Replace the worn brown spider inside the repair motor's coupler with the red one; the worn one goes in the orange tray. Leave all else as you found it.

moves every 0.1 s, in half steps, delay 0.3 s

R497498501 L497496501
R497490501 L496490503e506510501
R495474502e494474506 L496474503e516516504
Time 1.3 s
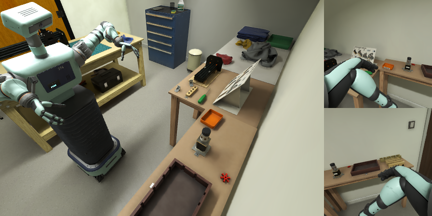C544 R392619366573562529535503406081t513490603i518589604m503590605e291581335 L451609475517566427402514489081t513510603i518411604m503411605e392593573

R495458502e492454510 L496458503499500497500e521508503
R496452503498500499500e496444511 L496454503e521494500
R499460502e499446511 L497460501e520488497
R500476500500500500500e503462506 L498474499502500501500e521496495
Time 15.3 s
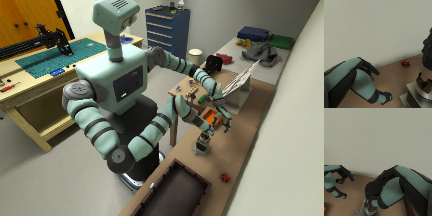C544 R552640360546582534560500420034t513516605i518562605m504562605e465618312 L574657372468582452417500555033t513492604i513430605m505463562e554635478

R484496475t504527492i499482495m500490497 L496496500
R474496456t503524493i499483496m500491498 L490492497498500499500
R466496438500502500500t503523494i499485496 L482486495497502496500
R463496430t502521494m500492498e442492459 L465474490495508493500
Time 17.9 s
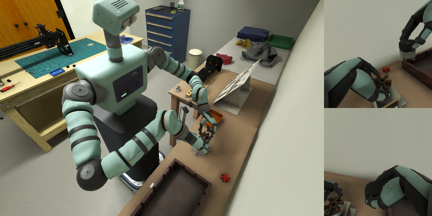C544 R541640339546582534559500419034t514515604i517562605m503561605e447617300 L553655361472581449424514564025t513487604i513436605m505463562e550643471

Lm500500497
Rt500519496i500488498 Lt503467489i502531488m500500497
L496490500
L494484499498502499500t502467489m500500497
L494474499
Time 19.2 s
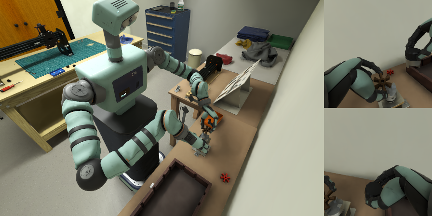C544 R541640339546582534559500419035t512515604i518562605m503561605e447617300 L555648366475580446419514557021t506484604i522439605m505463554e552640473

L526506557497464505500
L527514556499466506500
L527524556499466506500
L527534556497464505500t511468489i496530487
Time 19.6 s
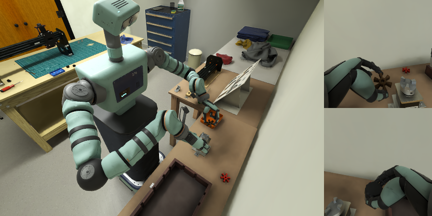C544 R541640339546582534559500419035t512515604i518562605m503561605e447617300 L562650378487578439406511533021t509485604i522439605m505462553e548643482

L527544556497464505500
L526550557497464505500
L526550557497464505500t503467489i504530489
L526548553499466506500t498467489e461520517
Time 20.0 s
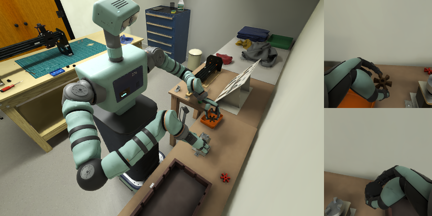C544 R541640339546582534559500419035t512515604i518562605m503561605e447617300 L569656390500576435400506507023t513486604i516438605m505462553e540647490

L524544547500468504500t496467489e467518514
L517532536499476502500
Rt503519496 L508520523499486502500
L503508511499492502500
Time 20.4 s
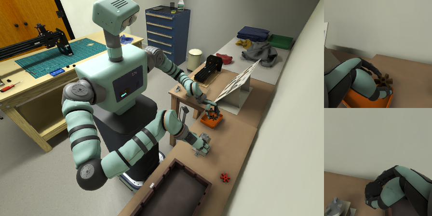C544 R541640339546582534559500419035t512515604i518562605m503561605e447617300 L575668402513575436402501481023t517486605i517438605m505462553e530653496

hold
hold
L498496499501500498500i498531487
hold
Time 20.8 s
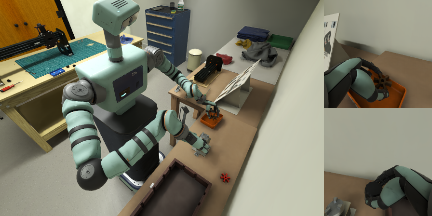C544 R541640339546582534559500419035t513515604i518562605m503561605e447617300 L578672407519575436404499471022t510485604i519438606m505462553e526655498

hold
L496502500t507470491i502529489
L496510500t505473492i503526491
L497520501502502501500t502476494i502524493
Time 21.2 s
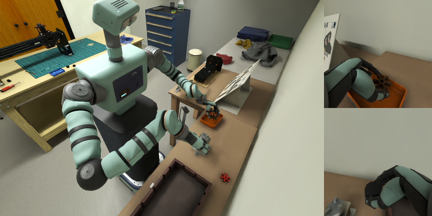C544 R541640339546582534559500419035t513515604i518562606m503561605e447617300 L578672406519575437404500471022t511485604i514438605m505462553e526655497

L499526502t501477494i501522493
L497524501t501478495i501521494
L497520501t501479495i502520494
L497514501t501480496i501520495
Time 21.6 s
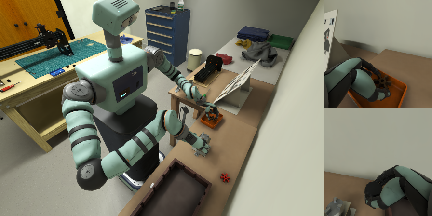C544 R541640339546582534559500419035t513515604i518562606m503561605e447617300 L578676406518576437404500472023t513486604i514438605m505462553e525656498

L498508499t501480496i501519495
Rt501519496i500488497m500494498
hold
Lt500481496
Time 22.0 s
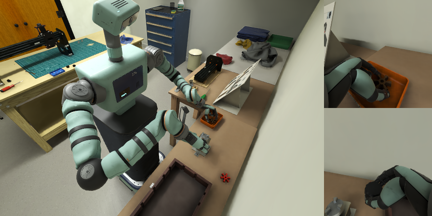C544 R541640339546582534559500419035t513515604i518562606m503561605e447617300 L578680406518576437404500472023t511486604i514438605m505462553e524657498

Lt499481496
Lt499486498i501514497
Lt499495499i500505499
Lt500501500i500499500
Lt500501500i500499500
